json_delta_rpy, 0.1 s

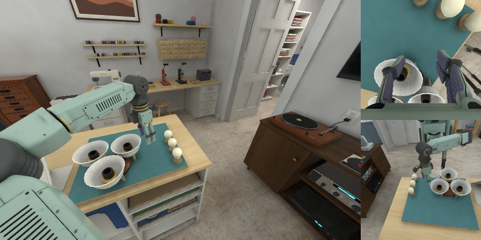R 716 -28 153, 0 0 -100, -90 -44 0, 66. Base. Camera 240 -30 530, 79 -29 -54, -34 -94 0

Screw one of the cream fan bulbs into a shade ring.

{"arm": {"position": {"x": -3.1, "y": -26.2, "z": -1.4}, "rotation": {"roll": 0.0, "pitch": 0.1, "yaw": 10.3}}}
